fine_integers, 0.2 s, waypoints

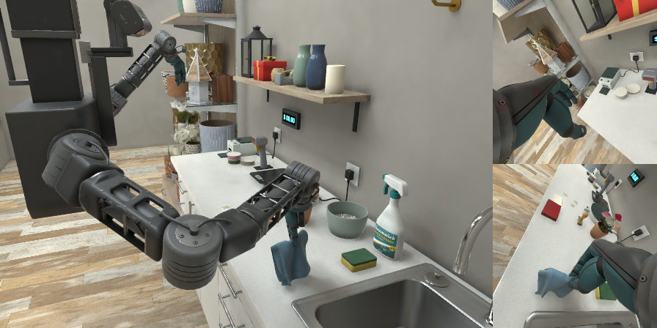R 561 -267 1055, 1 -19 -98, 35 92 -18, 0, tips 13 35 124, 18 50 125, 6 45 63, -10 43 56. L 438 679 1412, 5 8 -100, -48 -87 -9, 52, tips 15 -13 124, 21 -80 126, 4 -80 126, -13 -81 121. Base. Camera 134 -1006 1571, 34 88 -33, 93 -36 0
56068,-26717,105503,5479,30378,-2914,0,1258,3521,12395,1791,5012,12524,613,4472,6304,-991,4305,5559,43843,67927,141152,-29592,7609,-378,5217,1507,-1313,12439,2081,-8041,12560,373,-8020,12552,-1266,-8076,12146,0,0,0

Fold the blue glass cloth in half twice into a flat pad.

56046,-26735,105363,5549,30888,-405,0,1630,5206,11833,1980,3343,11762,614,4450,6313,-989,4259,5565,43781,67956,141125,-29618,7694,-399,5217,1499,-1285,12438,2067,-7973,12571,446,-8097,12530,-1270,-8081,12142,0,22,2
